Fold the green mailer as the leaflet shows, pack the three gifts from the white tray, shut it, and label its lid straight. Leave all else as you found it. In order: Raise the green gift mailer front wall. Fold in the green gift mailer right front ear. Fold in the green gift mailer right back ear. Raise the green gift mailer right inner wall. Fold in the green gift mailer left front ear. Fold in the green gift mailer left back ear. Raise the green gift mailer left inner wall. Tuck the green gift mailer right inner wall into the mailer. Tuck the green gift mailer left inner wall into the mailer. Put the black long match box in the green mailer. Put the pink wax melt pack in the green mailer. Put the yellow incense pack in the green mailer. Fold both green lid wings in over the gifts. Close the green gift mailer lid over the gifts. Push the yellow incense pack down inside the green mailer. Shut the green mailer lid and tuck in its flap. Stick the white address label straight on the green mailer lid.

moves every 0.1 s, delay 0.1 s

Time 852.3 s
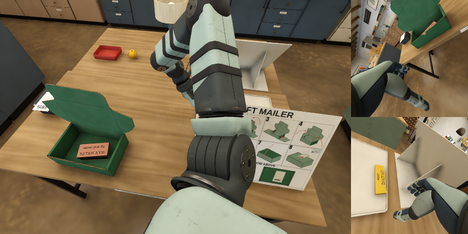C553 R530635361520597513559499419062t513502605i517577606m503577605r489578602e522539342 L400624231489599503543507410081t513511603i518411604m503411605r490410602e415543146 E439553

R533502506501519500500
R532502504500519500500
R532502504500519500500
R532503504500519500500e510510503
R533505503500519500500e509511503
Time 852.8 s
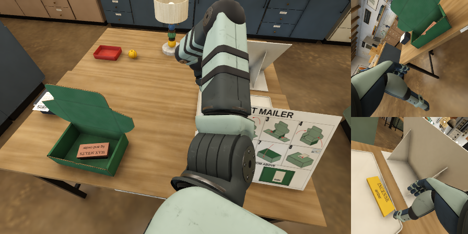C553 R545636364523597507530500405062t513502605i517577606m503577605r489578602e530543344 L400624231489599503543507410081t513511603i518411604m503411605r490410602e415543146 E439553

R532506503500518499500e512517504
R531509503500517500500e513521505
R523518502501513500500
R515525500501509500500
R507517499
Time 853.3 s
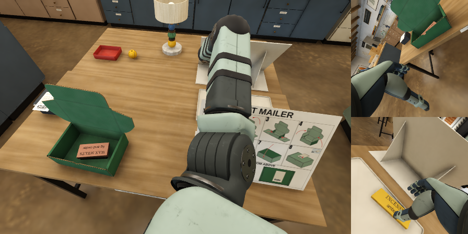C553 R561642366524597500499500400062t513502605i517577606m503577605r489578602e536552346 L400624231489599503543507410081t513511603i518411604m503411605r490410602e415543146 E439553

R502506499500501500500
hold
hold
hold
R501499499
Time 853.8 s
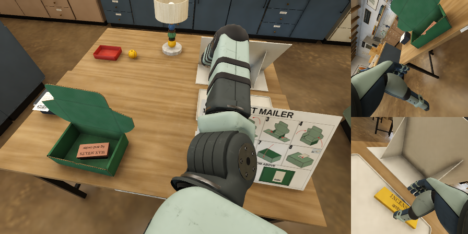C553 R563647366524597499495500400062t513502605i517577606m503577605r489578602e537557347 L400624231489599503543507410081t513511603i518411604m503411605r490410602e415543146 E439553

R502506500t500499500i500501500m500501500
R503518502
R504525503
R503523501
R501518500
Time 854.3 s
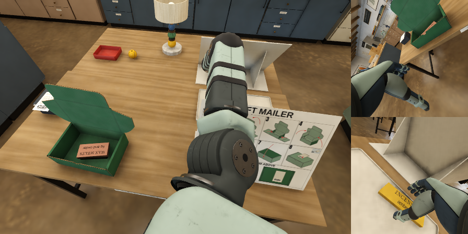C553 R564654367524597498495499400063t513502605i517577606m503577605r489578602e536562348 L400624231489599502543507410081t513511603i518411604m503411605r490410602e415542146 E439553

R500513499
R500508500
R500505503
R500506505
R501507507m499499501
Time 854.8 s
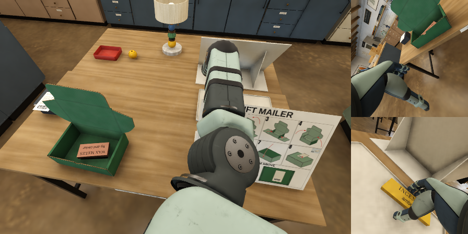C553 R564659369524597497495498400064t513502605i517577606m504579604r490579601e534569350 L400624231489599503543507410081t513511603i518411604m503411605r490410602e415543147 E439553

R501508508r500498501
R501509508m498496502
R501509507t500502500i500498500m499494502r499493501
Rt500504500i500496500m498493501r499493501
Rm498493501r499493501
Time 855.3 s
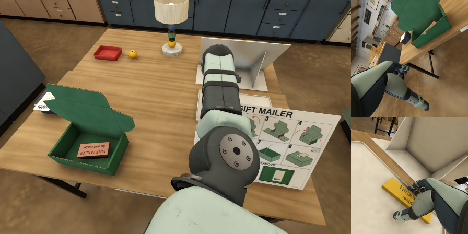C553 R564660371523597495495497400064t513503605i517576606m505584604r491583601e532571351 L400624232489599503543507410081t513511603i518411604m503411605r490410602e415543147 E439553

R502508505t500504500i500496500r499493501
Rt500504500i500496500
Ri500496500
Rt500503500i500496500r499492501
Rt500503500i500496500
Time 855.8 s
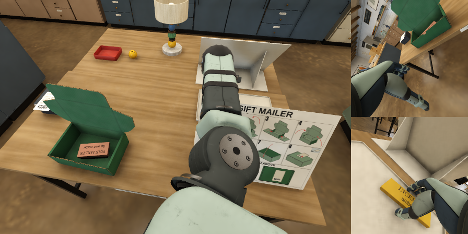C553 R564660371523597495495496400057t513508605i517570606m505584604r490583601e532572351 L400624232489599503543507410081t513511603i518411604m503411605r490410602e415543147 E439553

Rt500503500i500496500
Rt500503500i500495500m498497502r499497501
Rt499503500i500495500
Rt499503500i500495500
Rt500503500i500494500m498497502r499497501
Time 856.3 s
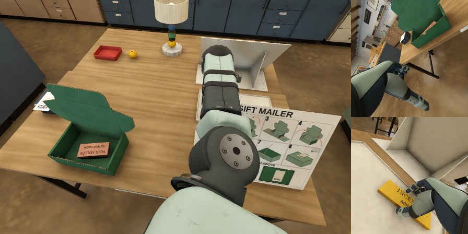C553 R564660371523597495495497400050t512512605i517563606m505586604r491584601e532572350 L400624232489599503543507410081t513511603i518411604m503411605r490410602e415543147 E439553

Ri500499500
Rt500503499i500497499m498496501
Rt501512498i500492498m498493501r499495501
Rt502520496i500487497m498490502r499494502
Rt502521496i500487497
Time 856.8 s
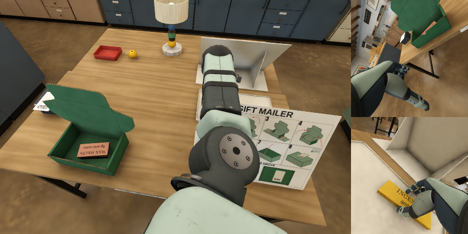C553 R564660371523597496495497400047t513514604i518562605m505586604r491585601e532572350 L400624232489599503543507410081t513511603i518411604m503411605r490410602e415543147 E439553

R501506503t502521495i500486497m498488501
R502502503i499485497r499495501
R502497503t502517496r499495501
R502491502503500499500t501510498i499487497m500500501r499496501
R501484500t501508498r500498500
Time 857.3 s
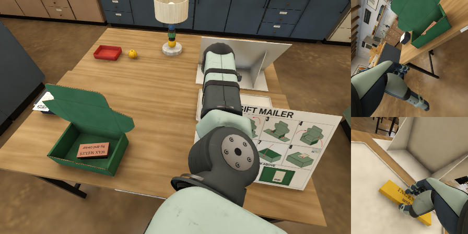C553 R564658371524597498495499400035t512521604i518562606m503575605r490580602e533569349 L400624231489599502543507410081t513511603i518411604m503411605r490410602e415542146 E439553

R501476498t502512498i499484497m500497500
R500478498t501507499i499488498m500498499
R500488498
Rt502508499i500489498r500499500
hold
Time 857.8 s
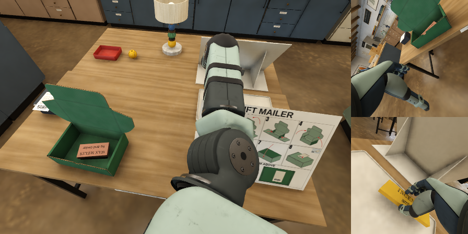C553 R564650371524597499495500400036t512519604i518561606m503574605r490579602e533563349 L400624231489599503543507410081t513511603i518411604m503411605r490410602e415542146 E439553

hold
hold
hold
R499499497
R499499497
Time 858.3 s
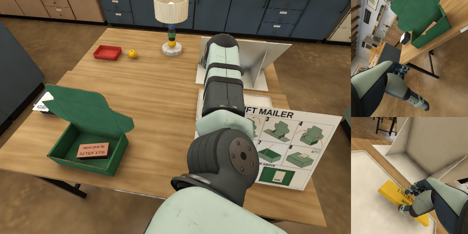C553 R564651371524597499495500400036t512518604i518560606m503574605r490578602e533563349 L400624231489599503543507410081t513511603i518411604m503411605r490410602e415542146 E439553

hold
hold
R497509499500496502500
R494518500500492503500
R496519500500493504500
